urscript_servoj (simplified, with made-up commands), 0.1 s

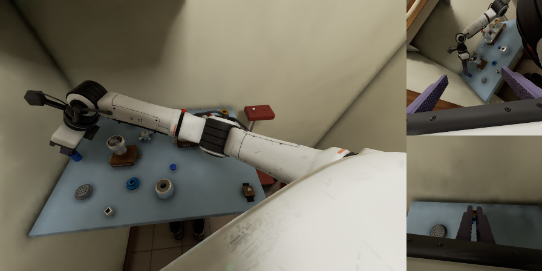R joints 63 -6 -55 63 -129 64 -6, 606 182 111, 36 58 -73, 86 -52 1, 9. L joints -9 39 100 141 -43 110 -43, 205 315 331, 70 -60 -38, -68 -42 -60, 128. Torso joints 350. Base. Head -30 48. Camera 138 -39 498, 58 -33 -74, -50 -87 0
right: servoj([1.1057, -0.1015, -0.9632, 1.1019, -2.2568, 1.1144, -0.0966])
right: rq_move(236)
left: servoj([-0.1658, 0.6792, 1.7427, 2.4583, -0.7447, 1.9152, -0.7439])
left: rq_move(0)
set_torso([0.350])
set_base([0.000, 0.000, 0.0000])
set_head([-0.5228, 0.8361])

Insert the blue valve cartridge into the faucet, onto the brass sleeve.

right: servoj([1.1150, 0.0002, -0.9506, 1.3212, -2.3318, 1.2281, 0.1153])
right: rq_move(255)
set_base([0.000, 0.000, -0.0001])
